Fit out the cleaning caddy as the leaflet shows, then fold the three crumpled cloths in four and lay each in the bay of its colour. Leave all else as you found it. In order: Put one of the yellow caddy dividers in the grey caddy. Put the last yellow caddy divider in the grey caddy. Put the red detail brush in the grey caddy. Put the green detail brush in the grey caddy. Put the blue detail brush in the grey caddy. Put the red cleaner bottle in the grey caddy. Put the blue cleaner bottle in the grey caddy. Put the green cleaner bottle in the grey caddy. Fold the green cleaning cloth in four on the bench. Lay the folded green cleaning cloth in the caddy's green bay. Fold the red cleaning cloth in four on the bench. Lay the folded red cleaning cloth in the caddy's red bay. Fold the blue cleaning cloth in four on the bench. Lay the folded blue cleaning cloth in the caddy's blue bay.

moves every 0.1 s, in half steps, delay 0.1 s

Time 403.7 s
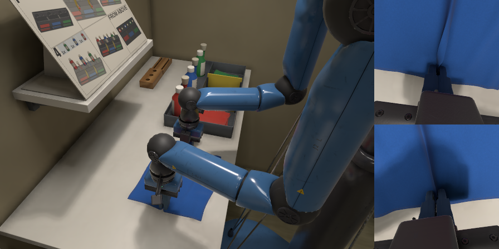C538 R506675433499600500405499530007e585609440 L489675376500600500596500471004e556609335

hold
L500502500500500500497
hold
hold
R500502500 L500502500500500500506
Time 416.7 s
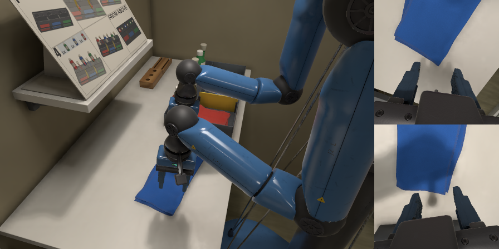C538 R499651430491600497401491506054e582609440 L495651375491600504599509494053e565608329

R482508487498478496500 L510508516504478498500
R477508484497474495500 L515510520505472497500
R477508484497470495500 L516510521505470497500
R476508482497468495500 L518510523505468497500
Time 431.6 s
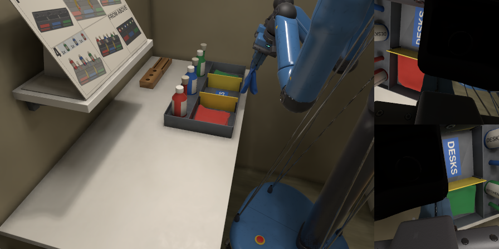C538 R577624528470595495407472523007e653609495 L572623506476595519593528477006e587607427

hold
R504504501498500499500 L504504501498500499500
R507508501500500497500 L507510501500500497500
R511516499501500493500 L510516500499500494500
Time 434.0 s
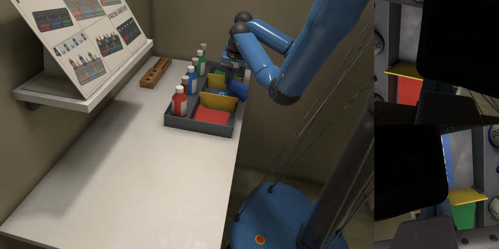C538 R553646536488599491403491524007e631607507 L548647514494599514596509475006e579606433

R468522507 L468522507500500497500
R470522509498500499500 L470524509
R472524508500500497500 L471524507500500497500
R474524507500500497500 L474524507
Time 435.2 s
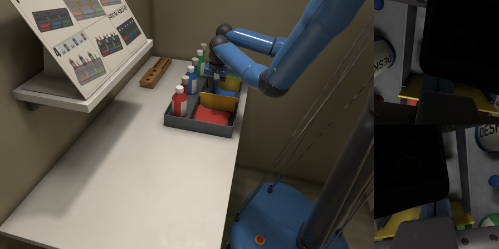C538 R540661540493599489403496524007e617602513 L534661518500599513597504475006e572603439

R500500500500500500500
hold
hold
hold
hold
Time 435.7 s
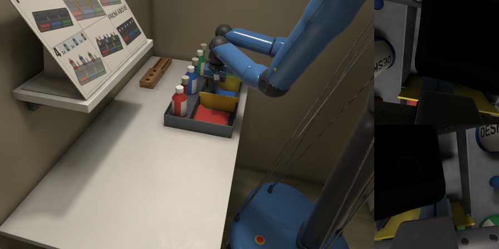C538 R540661540494599489403497524007e616602513 L534661518500599514597504475006e572603439

R502498501 L502500501
hold
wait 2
R500502500 L500500500
R499504502500500503500 L498502499499500502500
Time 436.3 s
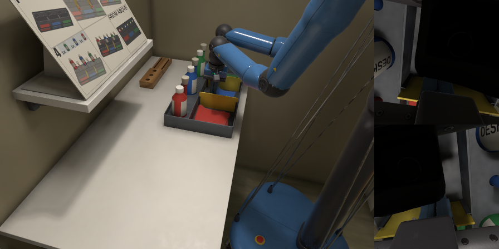C538 R540661540494599489403497524007e616602513 L534661518500599513597504475006e572603439

R496506502501500506500 L497506500500500503500
R494508501502500507500 L494510501502500507500
R494512501502500507500 L493514502502500507500
R493514502502500507500 L493514502502500507500
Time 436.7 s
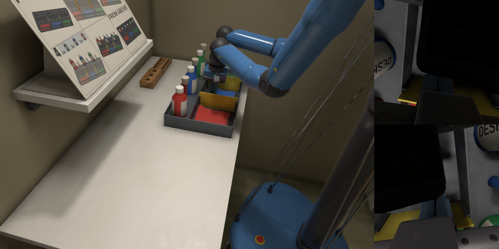C538 R539663540490599490403493524007e617603513 L533663518496599514597507475006e572603439

R493514502502500507500 L493512502501500508500
R493512502502500507500 L492512501501500508500
R494510501502500507500 L493510502502500507500
R494510501502500507500 L494508501503500505500
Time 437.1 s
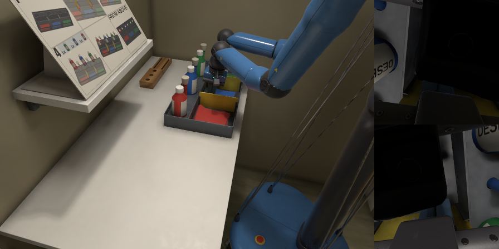C538 R537666540485598491404487524007e618603512 L532666519491598515596513476006e573603439

R497506500 L497506500502500504500
R500504500 L498504499
L500502500
R499500502
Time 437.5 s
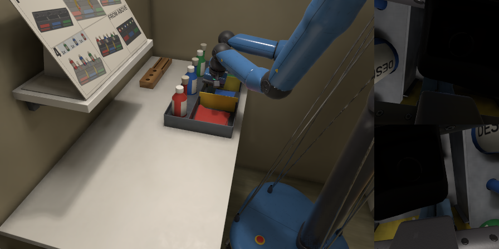C538 R537667540483598492404485524007e619604512 L531667519488598516596515476006e573603438

hold
hold
R501498498502500501510 L500500500500500500505
L500500500500500500511
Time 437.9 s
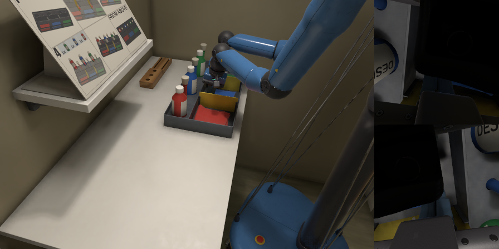C538 R536667541483598492404485524007e619603512 L531668519488598516596515476006e573603438

R500500500 L500498500
R500500500499500502513 L500498500502500501512
hold
R500498500500500500504 L500500500499500502504
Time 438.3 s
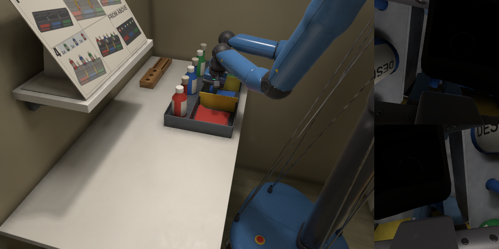C538 R536667541482598492404484524024e620604512 L531667519488598517596516476024e573603438

L500498500499500502500
R498498499500500503500 L500498500500500503500
R497496500 L498496499502500504500
R497492500502500504500 L497492500502500504500
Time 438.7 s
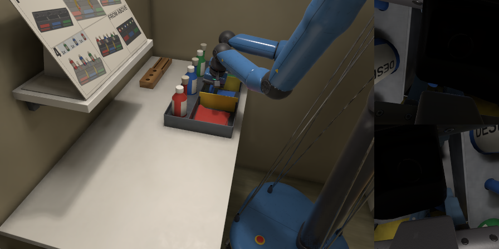C538 R536667541481598492404483524028e620604512 L531667519486598516595518476028e574603438

R496488502502500507500 L496488502502500507500
R496484502502500510500 L496484502501500508500
R497478500502500510500 L497478500501500508500
R501474498502500507504 L500472500502500507504
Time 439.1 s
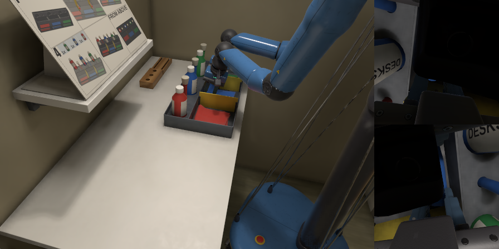C538 R535664541475597494406477524028e622604511 L530664519481597517594523476028e575604437

R504468498 L504468498502500504500
R507464498500500503508 L508464496500500503508
R513460497500500500500 L512460492
R519458495501498498505 L519458487498498499504
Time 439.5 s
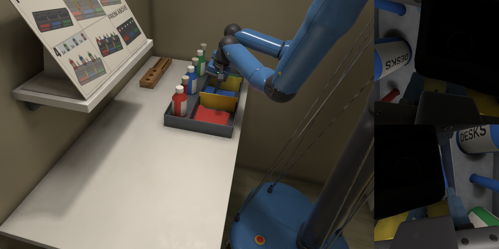C538 R536657541472596495406474524036e625605510 L531657519478596518594526476036e576605435

R524454494503498497500 L524456484497496497500
R528454492501498496500 L528454479495496496500
R528458492501498496500 L526458478495496496500
R524466494501498496500 L522464479497496497500
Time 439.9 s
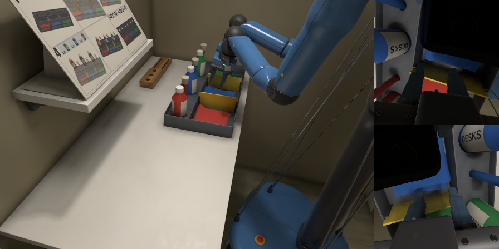C538 R542647539475597496405476522040e627606509 L536647515479597516595524478040e578606433

R517474496503498497500 L514474486
R510484498 L509484492497498500500
R504494498 L505494497
L501498498
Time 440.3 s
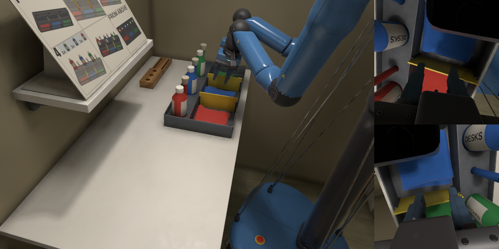C538 R545642538476597497405477521040e629607508 L539642512480597514595523480040e579606432

hold
R500498500
R502498501500500500511 L501500498500500500512
R505496504 L504496498
R511492506500500500522 L508492496500500500523
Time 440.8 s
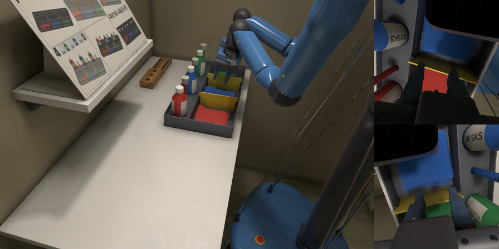C538 R545642538476597497405477521040e629607508 L539642512480597514595523480040e579606432

R520486514 L516486493
R530482520502500501519 L523480491499500502534
R536476525 L529476487
R539472528503500503512 L531472484497500503520
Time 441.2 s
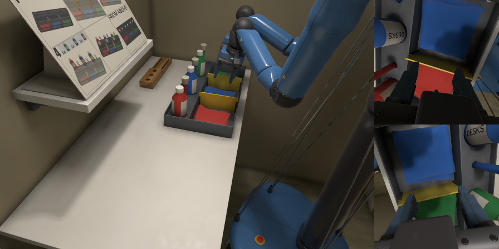C538 R549639541476597497405477521073e631607508 L543639510479597513595523480065e580606431

R544470529 L534472484
R544472529503502500500 L532472483497498503500
R538476526503502500500 L528476485
R531480523502500501500 L525480489499500502500
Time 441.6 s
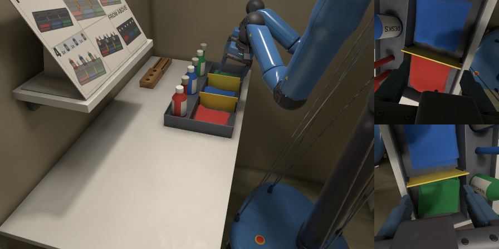C538 R559633547474597499405475521085e635608508 L550633507477597512595525480085e582607429

R521484515502500501500 L516484493
R514490509 L511490496
R506496505 L505496497
L501498498
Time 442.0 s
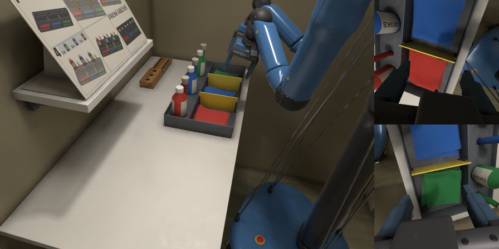C538 R564629551474596500406474521085e636608508 L554630505476596511594526480085e583607428

R500500500
hold
B499499500
B495496500
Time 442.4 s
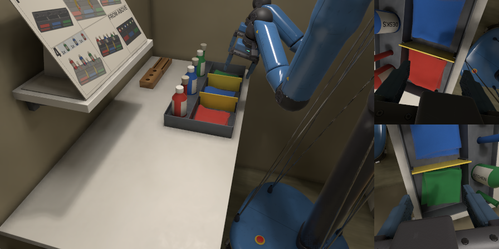C538 R564629551474597500406474521085e636608508 L554629505476596511595526480085e583607428

B488492500
B479487500
B471482500
B465477500
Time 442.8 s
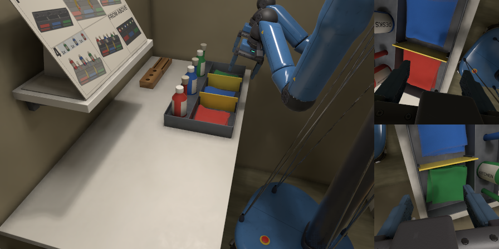C538 R571630551474597500405475521085e642608508 L561630505477597511595525480085e589607428

B461474500
B458473500
B458474500
B460475500
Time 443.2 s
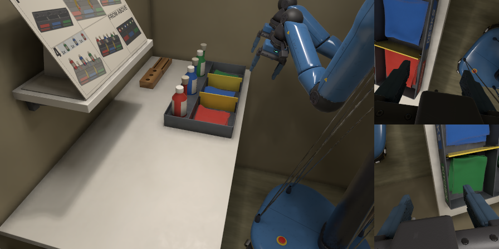C538 R593629551474597500406474521085e662608507 L583629504476596511594526480085e610607427

B464477500
B469480500
B476484500
B484489500
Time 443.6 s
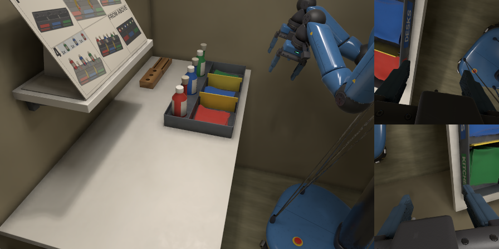C538 R611629550474596500406474521085e681608507 L601629504476596511594526480085e629607427

B493495500
hold
hold
hold
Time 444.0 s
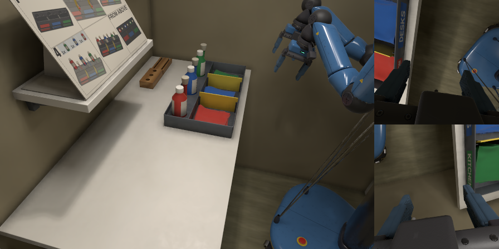C538 R614629550474596500406474521085e687608507 L604629504476596511594526480085e634607427

hold
hold
hold
hold
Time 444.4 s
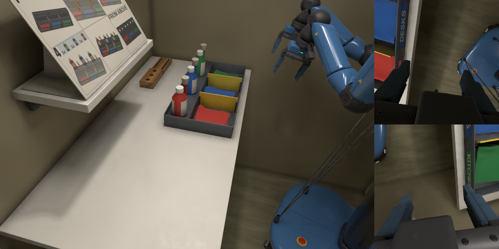C538 R614629550474597500406474521085e686608507 L604629504476596511594526480085e634607427

hold
hold
hold
hold
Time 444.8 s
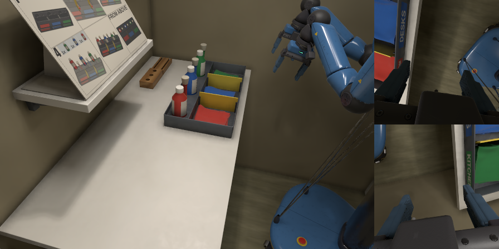C538 R614629550474597500406474521085e686608507 L604629504476597511595526480085e634607427

hold
hold
hold
hold
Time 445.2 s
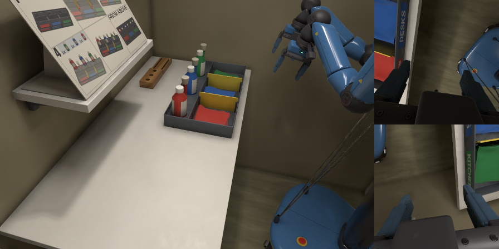C538 R614629550474597500406474521085e686608507 L604629504476596511594526480085e634607427

hold
hold
hold
hold
hold
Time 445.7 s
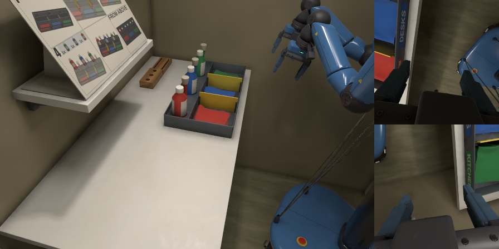C538 R614629550474597500406474521085e686608507 L604629504476596511595526480085e634607427

hold
hold
hold
hold
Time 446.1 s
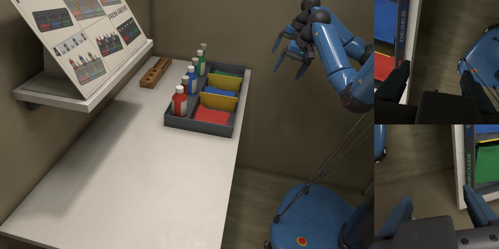C538 R614629550474597500406474521085e686608507 L604629504476596511595526480085e634607427

done
